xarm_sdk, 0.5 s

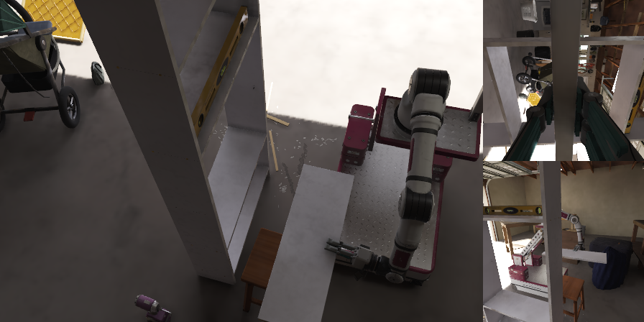R 611 -205 762, -11 -99 4, -1 4 100, 19. Camera 1365 -167 2494, -50 -23 -84, -29 95 -8
arm.set_servo_cartesian([611.4, -204.9, 762.2, 87.7, -0.9, -6.0])
arm.set_gripper_position(133)

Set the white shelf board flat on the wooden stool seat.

arm.set_servo_cartesian([615.1, -205.7, 704.0, 85.4, -0.9, -6.1])
arm.set_gripper_position(5)
